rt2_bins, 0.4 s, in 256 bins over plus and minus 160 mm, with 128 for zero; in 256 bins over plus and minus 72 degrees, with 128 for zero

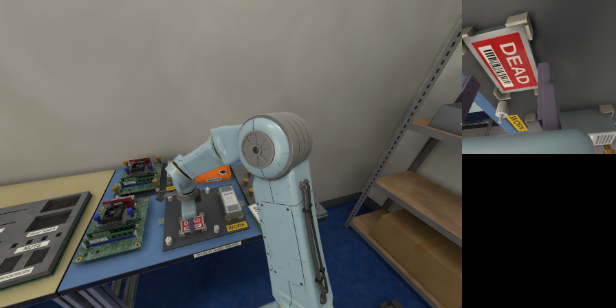R 458 189 21, 0 0 -100, 100 -1 0, 66. Camera 26 160 527, 82 -23 -53, -28 -96 0

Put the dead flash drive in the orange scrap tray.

0 124 128 115 128 128 128 20
